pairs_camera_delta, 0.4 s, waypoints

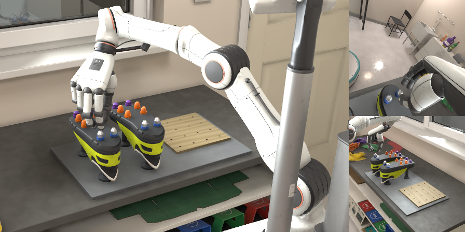R -215 11 1702, -4 90 43, -32 40 -86, 26, tips 22 43 176, 33 90 178, 9 90 178, -14 57 94, -30 55 85. Base. Camera 981, 4 -90 -44

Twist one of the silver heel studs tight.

position x=-2 y=+33 z=+16 grip=-1 thumb thumb_x=+0 thumb_y=+0 thumb_z=+0 index index_x=+0 index_y=+0 index_z=+0 middle middle_x=+0 middle_y=+0 middle_z=+0 ring ring_x=+0 ring_y=+0 ring_z=+1 little little_x=+0 little_y=+0 little_z=+0 | base forward=+0 left=+0 turn_left=+0.0
